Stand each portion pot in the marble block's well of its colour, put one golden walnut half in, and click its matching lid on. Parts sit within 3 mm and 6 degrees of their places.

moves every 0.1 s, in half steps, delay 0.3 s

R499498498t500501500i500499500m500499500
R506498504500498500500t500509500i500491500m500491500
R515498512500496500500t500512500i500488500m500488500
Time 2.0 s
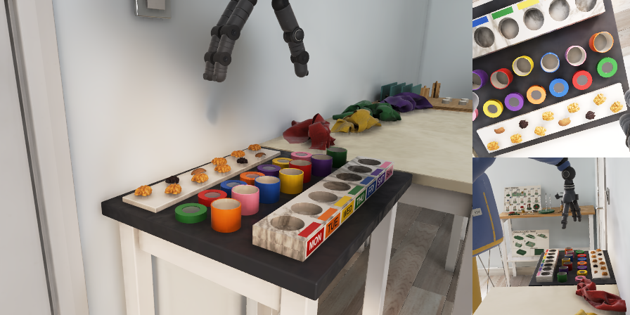C517 R511513419500600500415500447152t500408677i515590678m485590678e613401447

R525498523500490500500t500511499i500489499m500489499
R534498532500484500500t500508499i500490499m500490499
R542496539500482500500t500506500i500489500m500489500
R546496546502480499500t500506500i500488500m500488500e547492514
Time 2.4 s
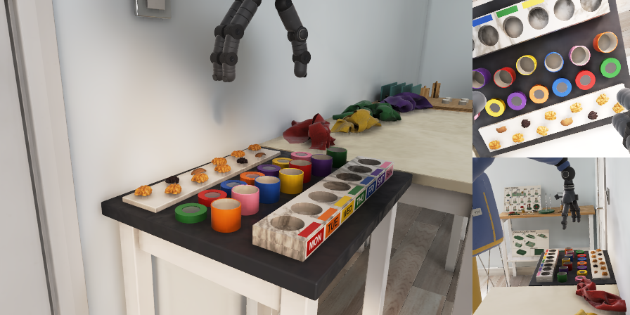C517 R514513422500600500418500443135t500420677i515578678m485578678e617401449

R547498548502480499500t500506500i500488500m500488500e549492513
R548498545500480500500t500507500i500488500m500488500e550496515
R548498545500478500500t500508500i500488500m500488500
R549496547502478499500t500509500i500488500m500488500
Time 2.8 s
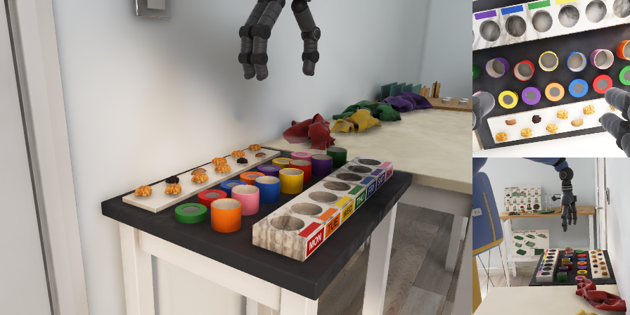C517 R524513433500600500427500431113t500428677i515564678m485564678e628399453

R549496547502480499500t500509500i500488500m500488500
R548498545502480499500t500509500i500488500m500488500
R549498547501478497500t500509500i500488500m500488500e547498508
R547496548499478498500t500510500i500495500m500495500e545496504
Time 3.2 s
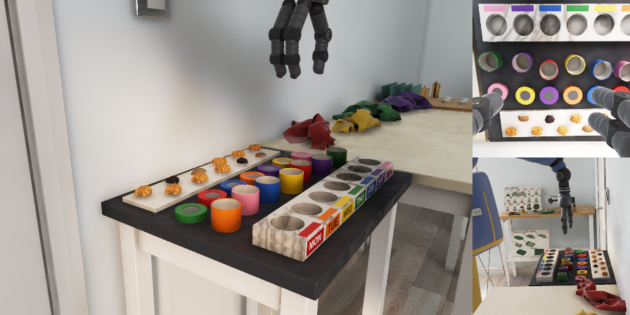C517 R535513444499600500440500420089t500438677i515550678m485550678e641398456

R546500546500480500500t500510500i500495500m500495500e546500506
R546506546502480499500t500512500
R544518543502478499500t500507500i500499500m500499500
R541532540502478499500t500505499i500494499m500494499
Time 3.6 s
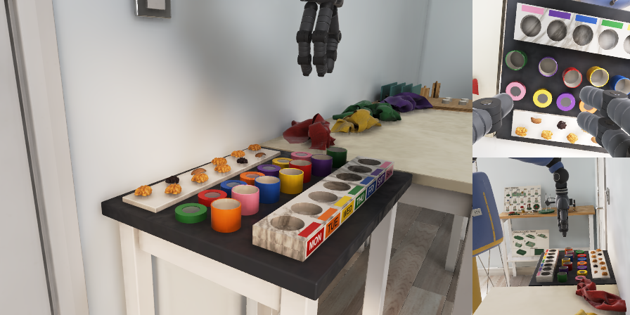C517 R546513455500600499454499411068t500450677i515540678m485540678e652398457

R535542534500480500500t500504500i500499500m500499500
R529550526500480500500t500505499i500497499m500497499e518524518
R522556518502478499500t500511498i500493499m500493499
R516560514502478499500t500501500i500502500m500502500
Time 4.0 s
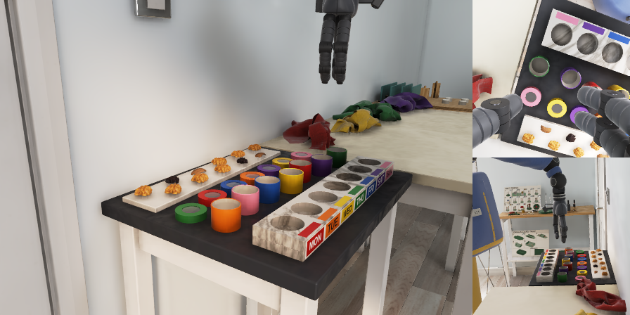C517 R555521465500600499469499405055t500458676i515536678m485536678e660402461

R512564510500480500500
R508566507501480502500i500505501m500505501e496536518
R506562504503480501500
R503552501503482501500e494540519
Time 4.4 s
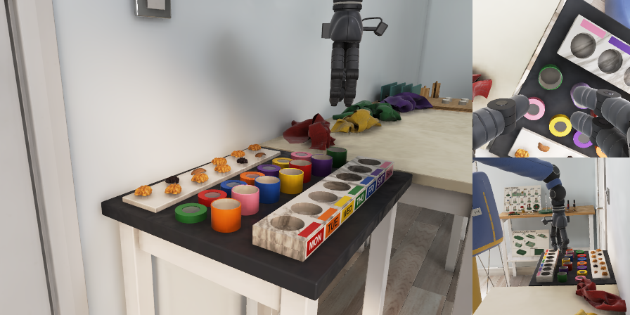C517 R559535469500600499486499401050t500463676i515536677m485536677e660408464

R501542497500486500500e500546522
R501532497500492500500e502546521
R499516498e504534516
R499502498
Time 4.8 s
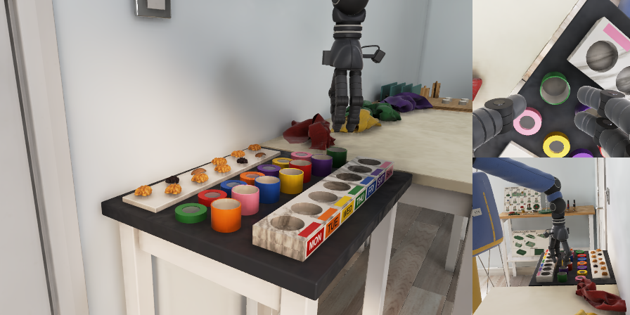C517 R560547469500600500499500400054t500461676i515538678m485538678e659415468

R501498497
hold
hold
hold
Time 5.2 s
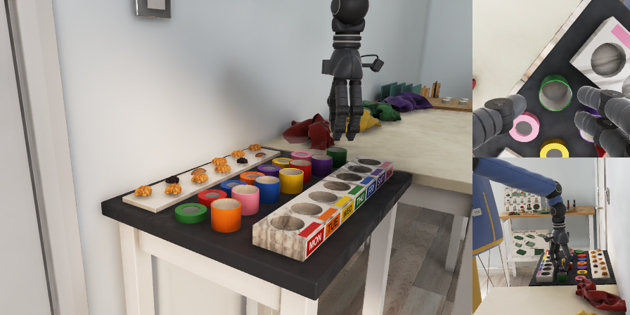C517 R560550470500600500500500400054t500461676i515538678m485538678e659419470

R499496498500498500500
R498494496
hold
hold
R500500496
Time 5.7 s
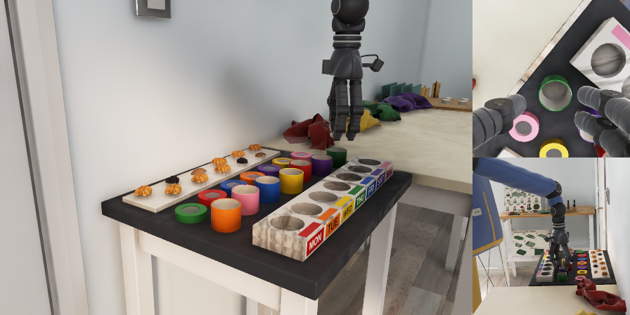C517 R560550470500600500501500400054t500461676i515538678m485538678e659419470

R497514495
R497528495
R495538496
R496542493t500504500i500496500m500496500
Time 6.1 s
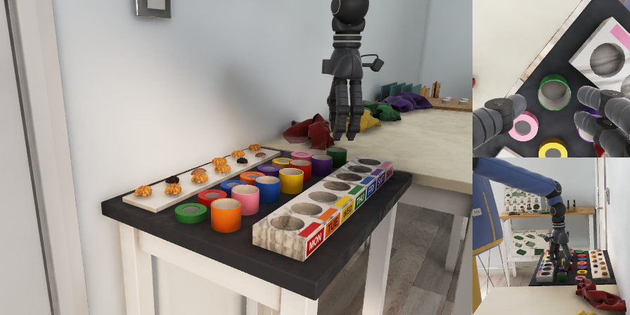C517 R560552469500600500501500400054t500461676i515538678m485538678e659420470

R497534495i500495500m500495500
R498522496t500504500i500495500m500495500e493512504
R500510496t500504500i500495500m500495500e496506502
Rt500504500i500495500m500495500
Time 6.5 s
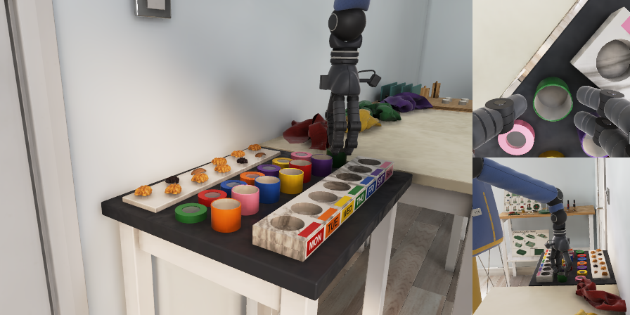C517 R559560469500600500501500400048t500464676i515535678m485535678e656425472

Rt500504500i500496500m500496500
Rt500501500i500499500m500499500
R499494498t500504499i500497499m500497499
R499474494500496500500t500507498i500495498m500495498
R496450484500490500500t500508498
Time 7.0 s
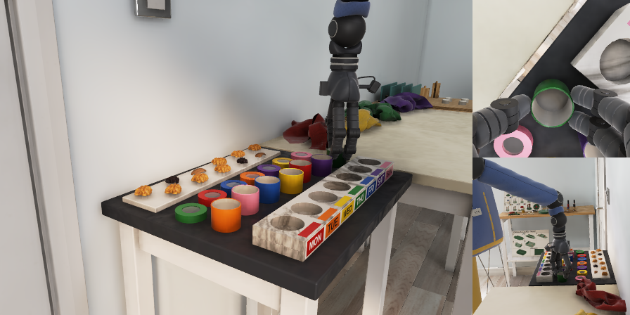C517 R560561468500600500501500400040t500467677i515530678m485530678e656426472

R489436461500482500500t500509498i500494499m500494499
R483436437500476500500t500508498
R480454416502472499500e472462481
R477472406501472497500e462470483
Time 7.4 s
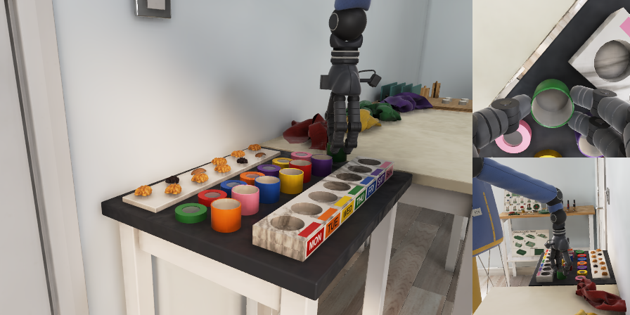C517 R559554466500600500507500400038t500468676i515529677m485529677e657420470

R476488400499474498500e458484488
R475496398498474501500e453490488
R475498398498472501500
R475498398497472499500
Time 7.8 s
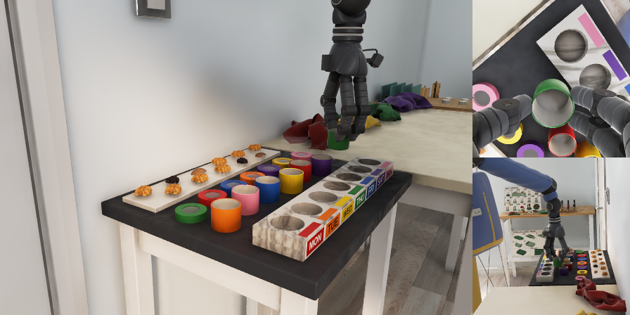C517 R554546447500600501527501404038t500469676i515529678m485529678e649413466

R477504402499474498500
R478512408500476500500e441502485
R485522436498482501500e455510491
R492528462498486501500
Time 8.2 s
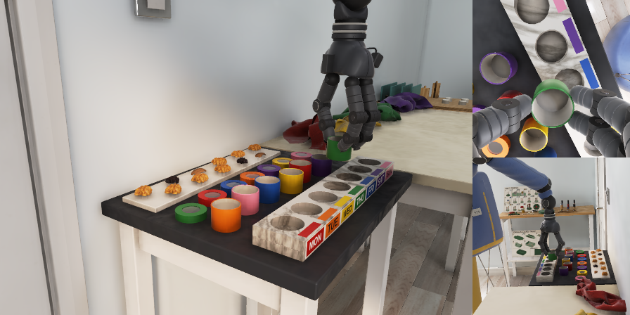C517 R549546425500600501547500412038t500469676i515529678m485529678e635411462

R496518484
hold
hold
hold
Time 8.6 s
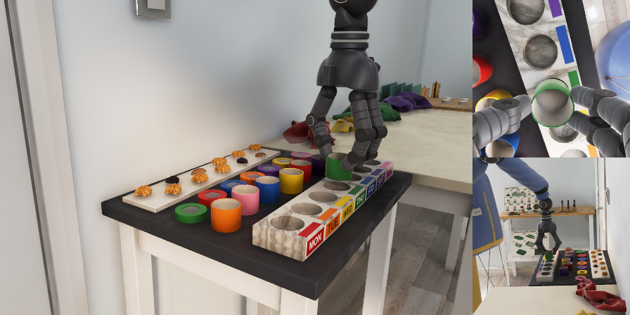C517 R546551413500600501558501419038t500469676i515529678m485529678e627413461

R499498498
R497502499
R497508499
R499510498
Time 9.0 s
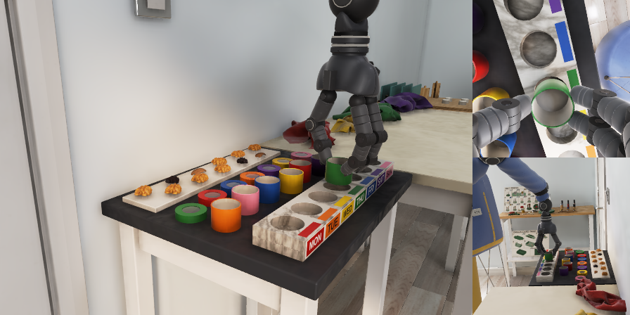C517 R546552413500600500558500419038t500469676i515529678m485529678e628413461

R499508498
R499508498
R499510498
R501510497
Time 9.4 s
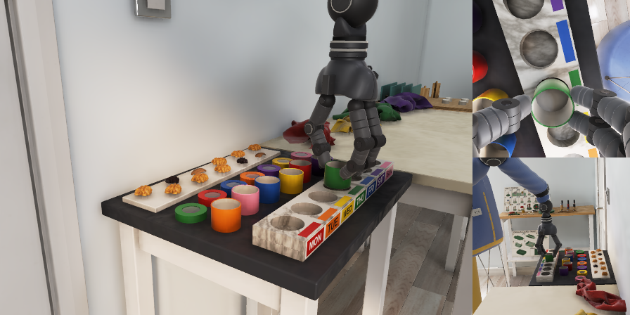C517 R546554413500600500558500419038t500469676i515529678m485529678e627415461

R501508497
R499508498
R498508496t500504499i500497499m500497499
R498506496t500501500i500499500m500499500
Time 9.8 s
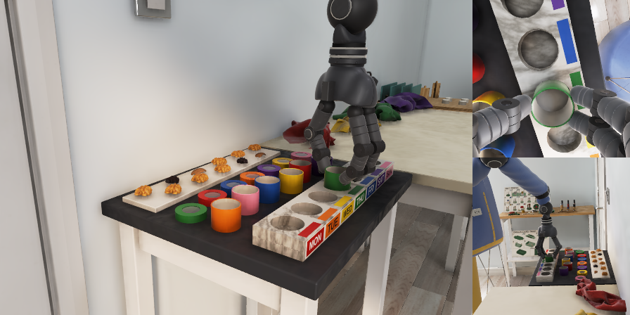C517 R546556413500600500558500419038t500469676i515529678m485529678e626416462

Rt500499500i500501500m500501500
Rt500497500i500503500m500503500
Rt500496500i500504500m500504500
Rt500494500i500507500m500507500
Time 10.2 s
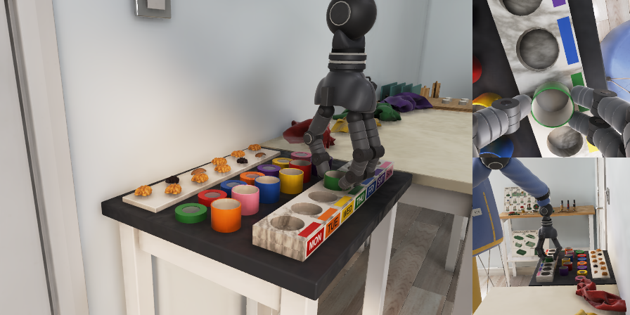C517 R546558413500600500558500419041t500467676i515531678m485531678e625418462

Ri500505500
hold
R501490497m500501500
R501474497
R492466502500496500500
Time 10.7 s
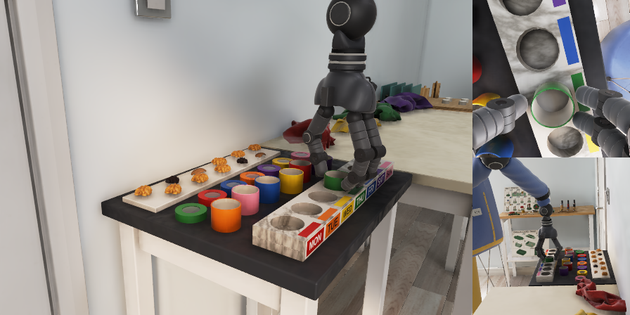C517 R546558413500600500558500419053t500462676i515537678m485537678e625418462

R478470514500488500500e499480489
R461480524499480498500
R447490533499474498500
R441498539500472500500
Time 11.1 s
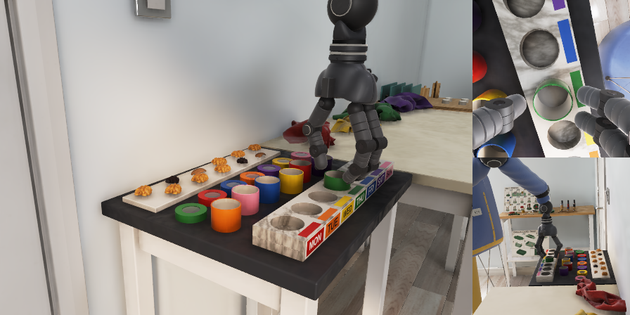C517 R545553414499600500560500420054t500461676i515537678m485538678e626414461

R441502539501470502500
R451508532503474501500
R468518521503482501500e472510494
R482518509501490502500e483510497
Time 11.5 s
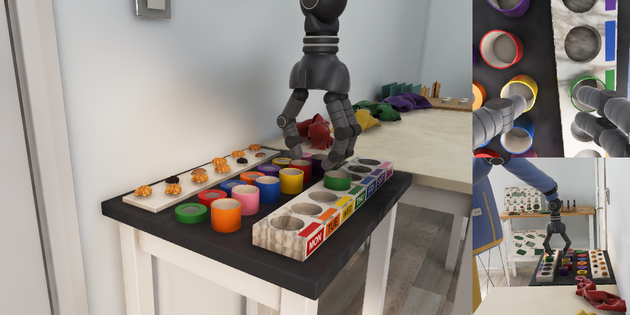C517 R533552422500600499575499434054t500461676i515537678m485538678e620414459

R492508502e495510503
hold
hold
R501498497
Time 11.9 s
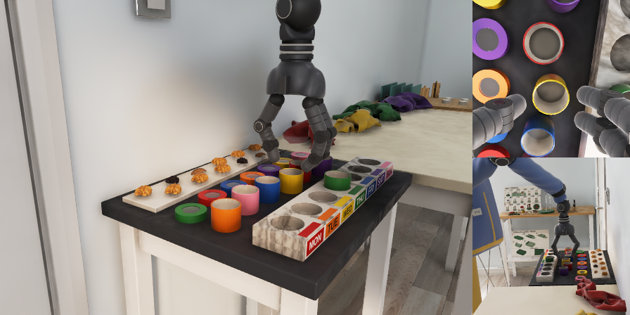C517 R527555427500600500582500443054t500461676i515537678m485538678e616415457

hold
R501504497
R502516499
R500524500t500505500i500495500m500495500
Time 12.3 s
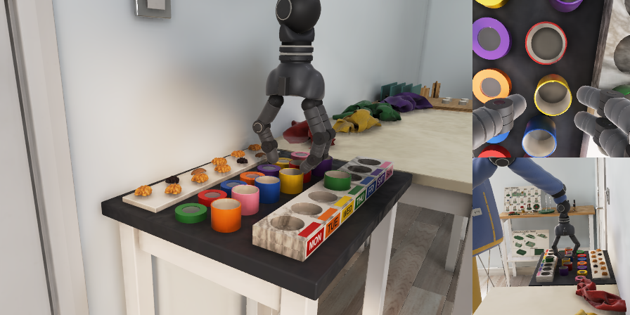C517 R527555427500600500582500443054t500461676i515537678m485538678e616415458

R500522500
R501514497t500505500i500495500m500495500
R501504497t500505500i500495500m500495500
Rt500505500i500495500m500495500
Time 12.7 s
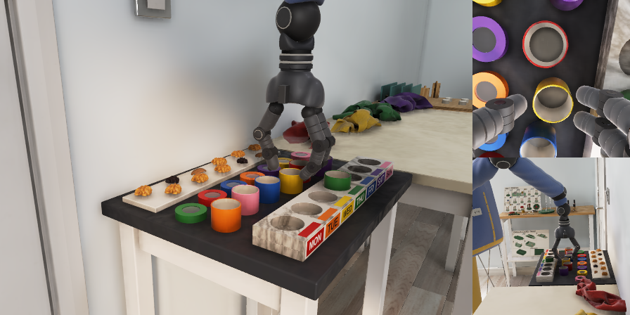C517 R527560427500600500582500443047t500464676i515534678m485534678e615419459

Rt500502500i500498500m500498500
Rt500504499i500497499m500496499
R498488496t500507498i500495498m500494498
R500466496
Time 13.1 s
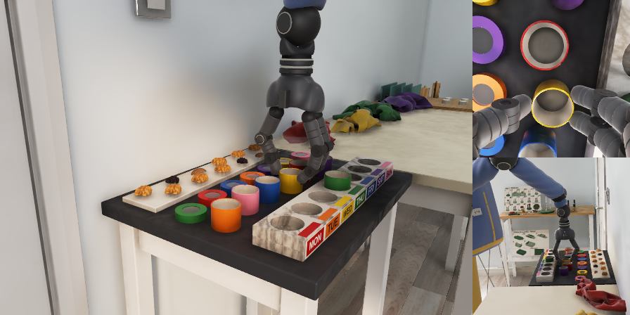C517 R527561427500600500582500443040t500468677i515530678m485531678e615419459

R505444484t500509498i500494499m500493499
R511430468m500493499e516454483
R518434446
R526456424
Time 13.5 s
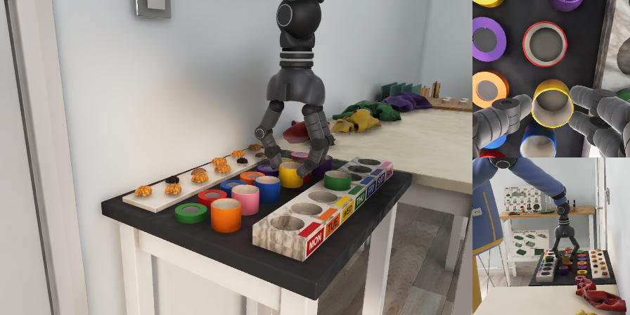C517 R528554426500600500582500443038t500468676i515529678m485530678e617415458

R530486413
R529510416e479502490
R523526430
R514534457
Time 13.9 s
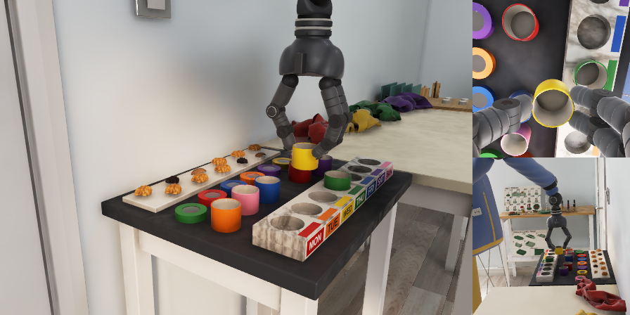C517 R533545411499600500582501443038t500469676i515529678m485530678e619408455

R505530479
R503516492
hold
hold
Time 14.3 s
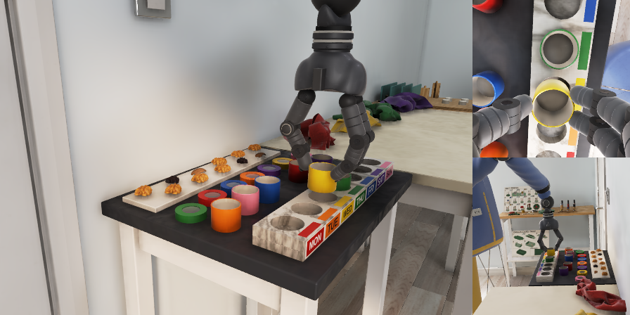C517 R537552401500600500582500443038t500469676i515529678m485530678e614411454

hold
hold
R500500500
R500502500
R501506497
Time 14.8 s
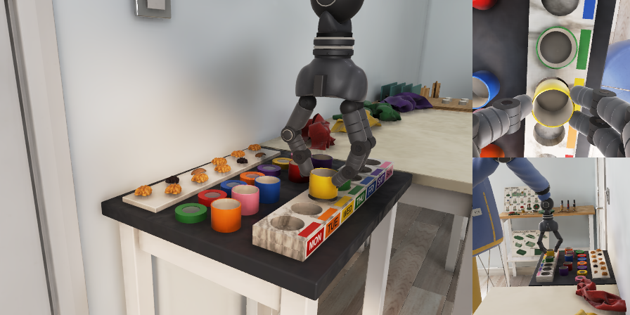C517 R537552401500600500582500443038t500469676i515529678m485530678e614412454

R501508497
R499510498
R499508498
R501508497
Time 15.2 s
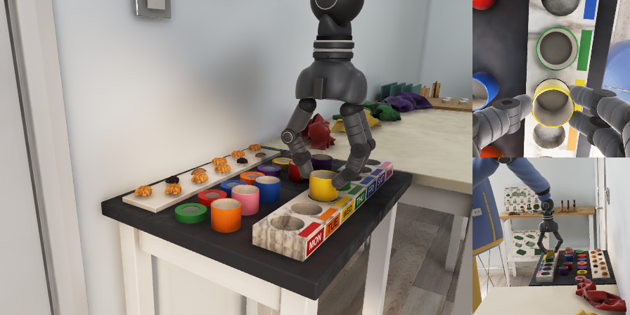C517 R537554401500600500582500443038t500469676i515529678m485530678e613413455

R501510497t500507498i500495499m500493498
R498508496t500503499i500497499m500497499
R498504496t500499500i500501500m500501500
Rt500499500i500502500m500502500
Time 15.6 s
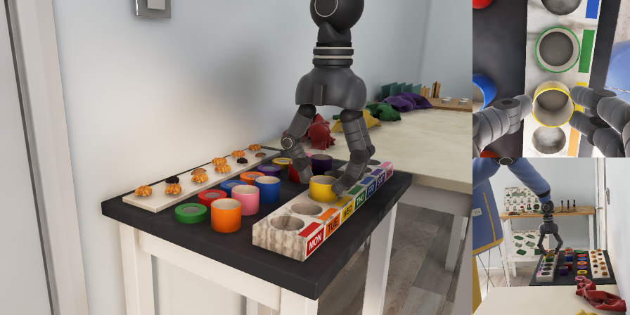C517 R537557401500600500582500443038t500469676i515529678m485530678e612415455

R499500498t500498500i500503500m500503500
Rt500496500i500504500m500504500
Rt500494500i500507500m500506500
Rm500504500
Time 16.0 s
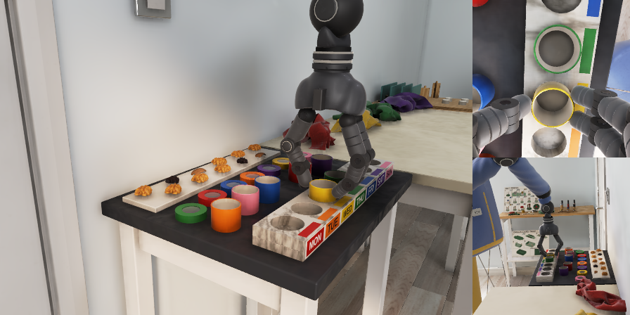C517 R537558401500600500582500443042t500467677i515531678m485533678e612415455

hold
R501494497i500501500
R499478498e506484495
R494466501
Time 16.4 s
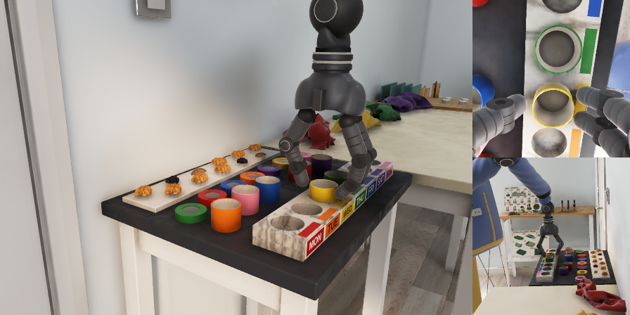C517 R537558401500600500582500443053t500461677i515537678m485537678e612416456

R479470508
R462480522
R441490534
R430496542
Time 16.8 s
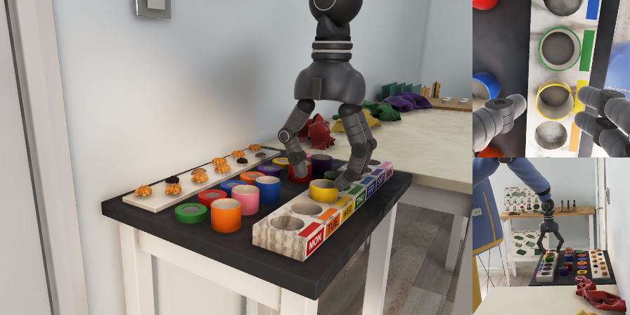C517 R535552402500600500582500443054t500461677i515538678m485538678e613412454

R427502542e464510487
R438506536
R456514524
R478520514
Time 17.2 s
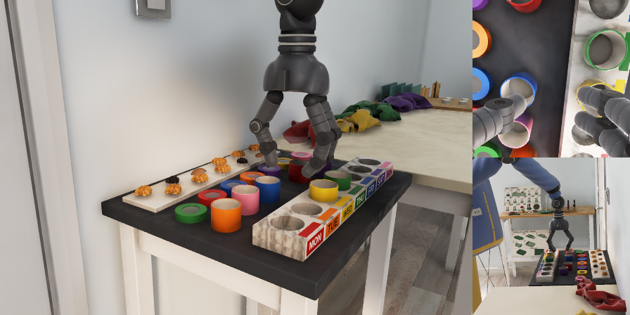C517 R521552411500600499582499443054t500461677i515538678m485538678e607413452

R491514505
hold
hold
hold
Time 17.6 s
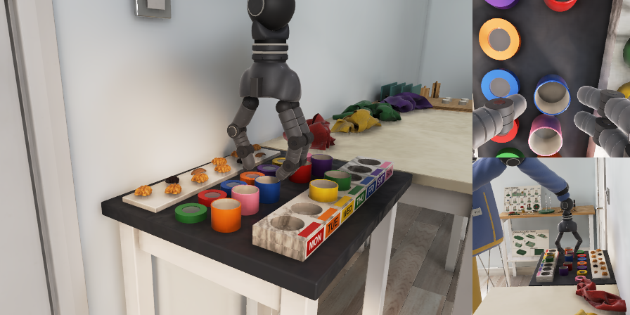C517 R514555415500600500582500443054t500461677i515538678m485538678e603416451

hold
R498500496
R500512496
R501526497t500504500i500496500m500495500
R501526497t500505500i500495500m500494500
